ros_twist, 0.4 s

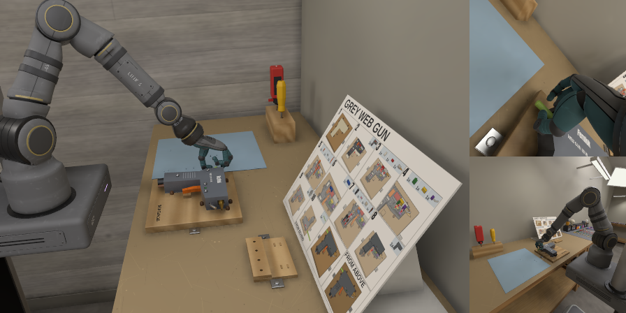R 474 147 33, 3 0 -100, 100 3 3, 12, tips 14 22 91, 14 57 92, 5 37 62. Base. Camera 455 -858 535, 6 91 -42, 99 -10 -6

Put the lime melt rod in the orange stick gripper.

twist: {linear: {x: -0.053, y: 0.026, z: 0.126}, angular: {x: 0.00, y: 0.00, z: 0.00}}
gripper: {position: 0.032}
thumb: {thumb_x: -0.005, thumb_y: -0.031, thumb_z: 0.002}
index: {index_x: -0.005, index_y: 0.030, index_z: 0.000}
middle: {middle_x: 0.000, middle_y: 0.000, middle_z: 0.000}
cmd_vel: {linear: {x: 0.000, y: 0.000}, angular: {z: 0.000}}
